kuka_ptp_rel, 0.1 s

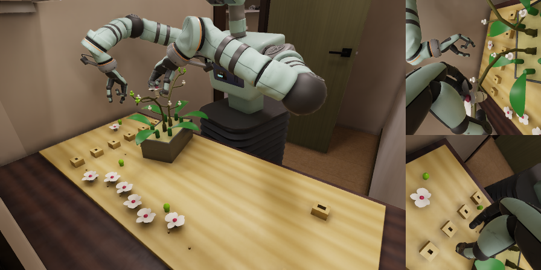R joints 113 52 -96 80 159 -110 -113, 539 -150 182, 35 18 -92, -90 -21 -38, 17, tips 13 19 105, 12 61 105, 6 36 62. L joints 76 65 -36 120 106 -80 -2, 497 114 266, 53 3 -85, -6 100 -1, 25, tips 13 -13 90, 13 -64 92, 5 -37 63. Torso joints 209. Base. Camera 759 692 474, -52 -70 -49, -80 61 -3

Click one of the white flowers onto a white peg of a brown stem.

R: GRIP(17.7)
L: GRIP(18.7)
L: SET_index({index_x 0.1, index_y 0.9, index_z 0.1})
